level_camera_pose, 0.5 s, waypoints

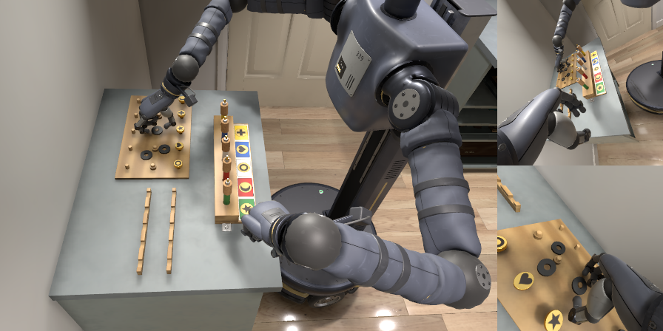R -212 823 789, 0 100 0, -92 0 -40, 27, tips 16 18 107, 16 76 108, 6 44 74, -10 40 66, -22 39 60. L 90 625 331, 0 100 0, 41 0 -91, 31, tips 15 -24 124, 24 -70 125, 6 -70 125, -10 -40 66, -21 -39 60. Base. Camera 829, 6 77 63, 100 -8 0
R447706447500600500408500460027t500500500i500500500m500500500r500500500l500500500 L523656333500600500541500409031t500500500i500500500m500500500r500500500l500500500 B500500500

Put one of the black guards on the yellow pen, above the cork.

R447706447500600499408499460018t501505500i501492500 L523657333500600500541500409030t501500500i500501500r500500499l501499499
